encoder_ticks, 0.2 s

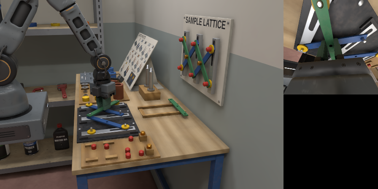R joints -6 24 128 -2 27 -35, 411 33 42, 2 -2 -100, 68 -74 2, 20. Torso joints 476. Base. Camera 298 -921 440, 26 90 -34, 96 -28 0
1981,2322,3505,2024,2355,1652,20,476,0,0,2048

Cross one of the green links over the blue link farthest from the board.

1987,2330,3501,2044,2357,1630,0,476,0,0,2048
